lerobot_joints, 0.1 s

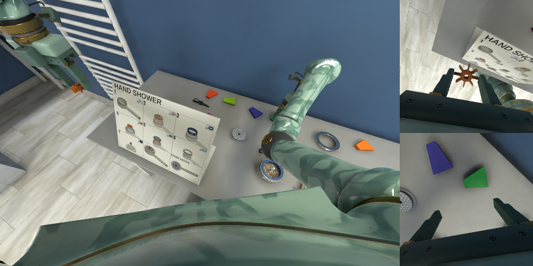R joints 45 1 40 85 88 155 52, 472 -451 921, 1 0 -100, 29 -96 1, 110. L joints 106 53 -88 93 141 -124 64, 496 307 1139, 0 -1 -100, -35 -94 1, 51. Torso joints 372. Base. Camera 123 -8 1394, 52 -7 -85, -12 -99 0
{"right_j1.pos": 45.1, "right_j2.pos": 1.3, "right_j3.pos": 39.7, "right_j4.pos": 85.4, "right_j5.pos": 87.8, "right_j6.pos": 155.2, "right_j7.pos": 51.8, "right_grip.pos": 100, "left_j1.pos": 106.3, "left_j2.pos": 52.7, "left_j3.pos": -88.1, "left_j4.pos": 92.9, "left_j5.pos": 140.7, "left_j6.pos": -124.1, "left_j7.pos": 63.6, "left_grip.pos": 47, "t1.pos": 372.0, "forward.pos": 0.0, "left.pos": 0.0, "turn_left.pos": 0.0}

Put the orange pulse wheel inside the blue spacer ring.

{"right_j1.pos": 45.0, "right_j2.pos": 1.5, "right_j3.pos": 39.9, "right_j4.pos": 85.2, "right_j5.pos": 88.2, "right_j6.pos": 155.1, "right_j7.pos": 51.8, "right_grip.pos": 100, "left_j1.pos": 106.4, "left_j2.pos": 52.5, "left_j3.pos": -88.2, "left_j4.pos": 93.1, "left_j5.pos": 140.8, "left_j6.pos": -124.1, "left_j7.pos": 64.0, "left_grip.pos": 44, "t1.pos": 372.0, "forward.pos": -3.0, "left.pos": -5.0, "turn_left.pos": -0.5}
